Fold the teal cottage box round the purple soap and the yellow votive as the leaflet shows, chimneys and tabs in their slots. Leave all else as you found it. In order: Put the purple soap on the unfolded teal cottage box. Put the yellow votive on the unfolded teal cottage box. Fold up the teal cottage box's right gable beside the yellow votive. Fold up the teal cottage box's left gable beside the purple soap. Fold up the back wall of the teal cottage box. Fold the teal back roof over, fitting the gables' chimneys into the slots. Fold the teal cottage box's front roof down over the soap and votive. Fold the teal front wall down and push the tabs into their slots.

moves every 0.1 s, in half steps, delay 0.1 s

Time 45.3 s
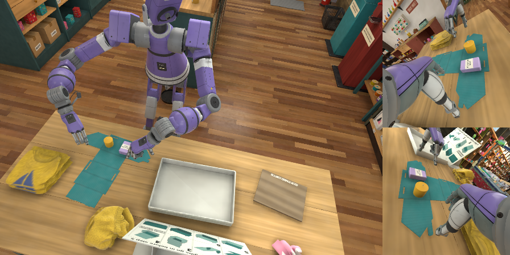C550 R389744428504600494558492419062t515501625i519595627m504562612r488566615e360702521 L460744406494600498596507527071t515512623i515396624m506456574r490460566e539710461

hold
hold
Rm500500497r500500494
R500502500t500502501i499497501r500501495 L502502500t500497501i500503501
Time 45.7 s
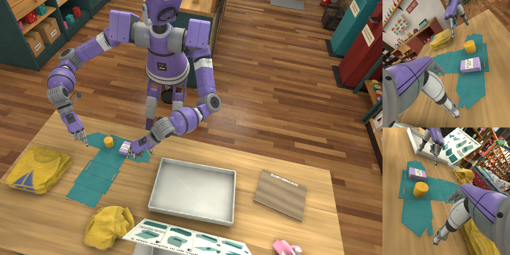C550 R389744428504600494558492419070t515488623i516603625m506544576r490539571e360702521 L460744406494600498596507527071t515512623i515396624m506456574r490460566e539710461

R496512504502492500500t500507501i499492501 L506510500500508500500t500492501i500508501
R494522506502484500500t500511501i499488500 L508520499500516500500t500489501i500512501
R492526507500480500500t500513501i500490498 L510526501500520500500t500488501i500510500
R492526507500480500500i500491491 L512526501500520500500t500490497
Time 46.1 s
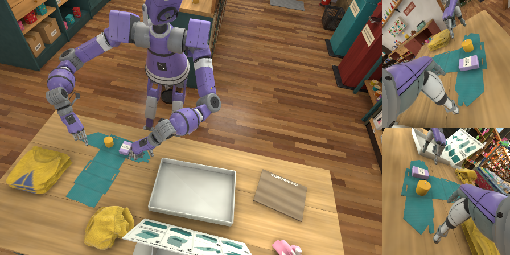C550 R388746429504600495563493423060t515493624i515594626m506544574r490540566e361703521 L461746406493600498597507522059t515505624i515405627m506456574r490460566e539710461

R493526509500480500500i501489484 L512526501500520500500t500489491i500506490
R493524509500480500500t500501497i501490484 L510526501500520500500t500488484i500510484
R493526509500480500500t500505493i500497492 L510526501500520500500t501490486i501510485
R494526506500480500500t500510486i500499497 L510526501500518500500t500495499i500505498m500500499r500499499
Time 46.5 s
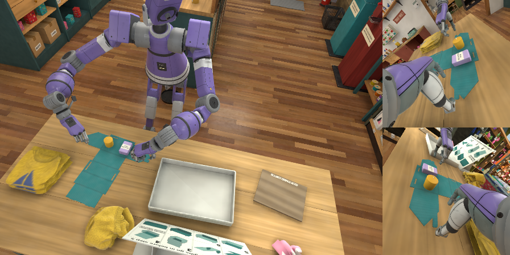C550 R387751430505600495574493433043t515504625i516579610m506544574r490540566e362705520 L464751406493600499600507507038t515489616i515417617m506456574r490460566e538711461

R496528504t501511486 L506528502500512500500t500498497i500500498m500501500
R498528500t501509498i501494498m500500499r500500499 L504530502t498499497i500500496m500501500
R500530500t500495504i500499500m500499500r500500501 L502530500t500500495m500500501r500500501
R500528500t500500497i500501500 L500528500
